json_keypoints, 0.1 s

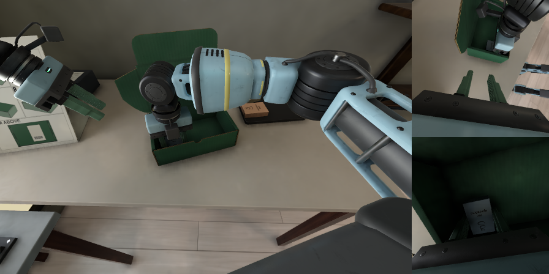R 556 -23 17, 0 0 -100, 4 -100 0, 47. L 603 136 156, 1 -55 -84, -100 -4 2, 34. Base. Head -17 48. Camera 233 -23 399, 64 -20 -74, -29 -96 0
{"right": {"points": [555.1, -22.7, 137.0, 554.1, 10.8, 16.9, 557.1, -56.6, 17.0]}, "left": {"points": [602.1, 202.1, 256.4, 576.0, 135.1, 156.7, 629.7, 137.1, 155.7]}, "base": [0.0, 0.0, 0.000], "head": [-0.298, 0.839]}

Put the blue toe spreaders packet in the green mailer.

{"right": {"points": [555.1, -22.7, 137.8, 553.7, 18.3, 17.7, 557.4, -64.1, 17.8]}, "left": {"points": [602.0, 202.3, 256.4, 575.9, 135.2, 156.6, 629.6, 137.3, 155.7]}, "base": [0.0, 0.2, 0.000], "head": [-0.299, 0.837]}
